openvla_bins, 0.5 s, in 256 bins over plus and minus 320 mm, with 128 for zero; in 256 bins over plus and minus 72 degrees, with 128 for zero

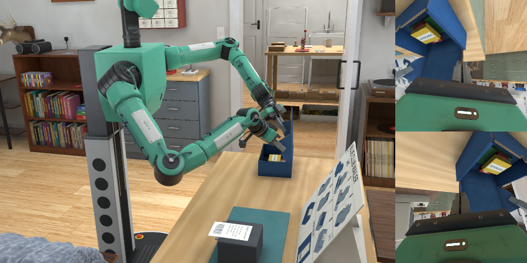R 333 66 1612, 70 57 43, -34 -26 90, 2. L 394 -8 1826, 50 83 -27, 76 -27 58, 2. Base. Camera 1563, -4 -95 -32

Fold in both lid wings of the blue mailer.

125 127 138 134 186 135 0 120 132 122 116 76 101 0 128 128 128
